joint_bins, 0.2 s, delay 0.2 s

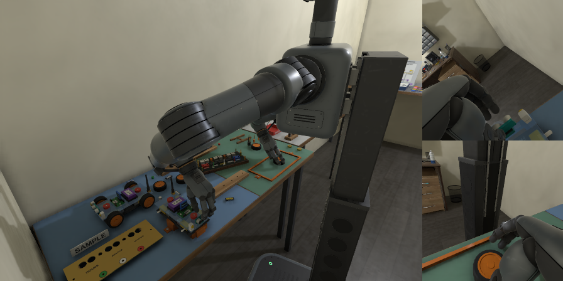R joints -12 56 -28 117 83 -96 -73, 193 -279 32, -46 -21 -86, -42 91 0, 76, tips 17 0 123, 28 93 125, 6 93 124, -13 40 66. L joints 41 77 -75 104 -91 94 20, 300 318 102, -4 1 -100, 96 -26 -4, 24, tips 17 -26 124, 25 -67 124, 6 -67 124, -13 -40 66. Torso joints 789. Base. Camera -37 802 632, 46 -78 -42, -87 -49 -4

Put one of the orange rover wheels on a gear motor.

128 128 128 128 128 128 128 203 128 128 128 128 128 128 128 128 128 128 128 128 128 128 128 128 128 128 128 64 128 128 128 128 128 128 128 128 128 128 128 128 128 128 128 128
